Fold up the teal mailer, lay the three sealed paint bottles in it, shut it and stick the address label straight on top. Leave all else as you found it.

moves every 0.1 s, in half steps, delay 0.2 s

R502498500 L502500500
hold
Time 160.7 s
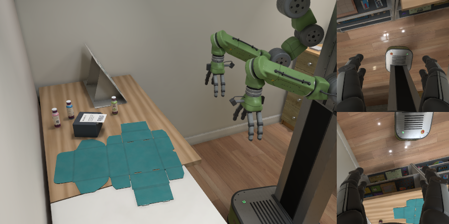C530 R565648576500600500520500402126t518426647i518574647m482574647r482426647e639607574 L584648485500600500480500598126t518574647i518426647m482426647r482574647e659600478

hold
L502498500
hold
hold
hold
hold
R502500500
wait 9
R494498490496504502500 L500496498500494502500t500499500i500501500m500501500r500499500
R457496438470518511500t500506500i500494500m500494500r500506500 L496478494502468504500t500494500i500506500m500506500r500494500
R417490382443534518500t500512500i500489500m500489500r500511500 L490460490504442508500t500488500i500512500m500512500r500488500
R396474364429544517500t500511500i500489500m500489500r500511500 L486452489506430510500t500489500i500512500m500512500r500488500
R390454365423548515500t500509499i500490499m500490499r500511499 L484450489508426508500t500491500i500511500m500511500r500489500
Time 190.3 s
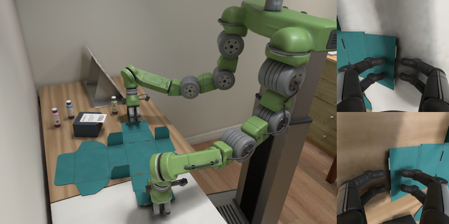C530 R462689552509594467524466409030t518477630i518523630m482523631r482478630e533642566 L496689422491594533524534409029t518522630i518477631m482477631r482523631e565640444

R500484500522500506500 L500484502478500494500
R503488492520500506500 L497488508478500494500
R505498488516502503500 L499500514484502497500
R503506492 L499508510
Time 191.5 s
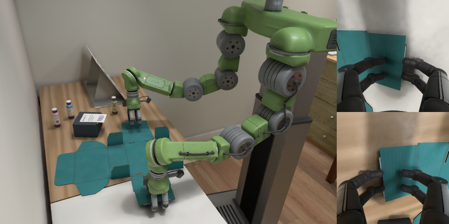C530 R463688547504598482524481405034t518474631i518523630m482523631r482474631e535643561 L494688426495598518525518405033t518526631i518477631m482477631r482527632e565641449

R510464475t500506499r500506499 L496464528t500494499r500493498
R511468471t500507499r500507499 L495468532t500493499r500492498
R511474469t500507499r500507499 L495474534t500493499
R508476475r500507499 L496476524t500494499r500494499
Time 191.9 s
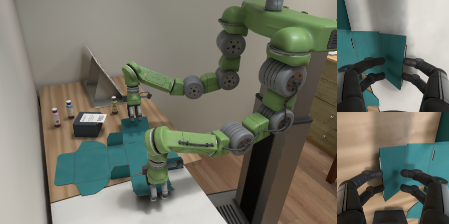C530 R464679544504598483525482405033t518474631i518523630m482523631r482474631e535639560 L493679430494598518525518405033t518526631i518477631m482477631r482526631e565637450

R503474492t500504499 L500472504t500497499
R499482514496500500500t500502499 L507482485502500500500t500499500
R495498534494500499500r500501499 L513498469506500501500r500499500
R492518545490500497500t500499500 L514518457508500503500t500502501r500501500
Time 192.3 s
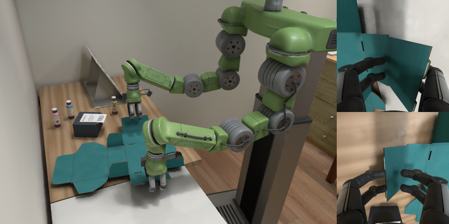C530 R464674541505598482525481405027t518480630i518523630m482523631r482480630e535636559 L492674433495598519525519405026t518520630i518477631m482477631r482520630e564635451

R490536547488500497500t500497501r500498500 L512536455510500503500t500503501
R491544537488500497500t500496501r500497501 L509544465512500503500t500503500r500503501
R494542524490500497500r500497501 L508542477512500503500
R499538512490500499500 L505538488510500503500r500502501
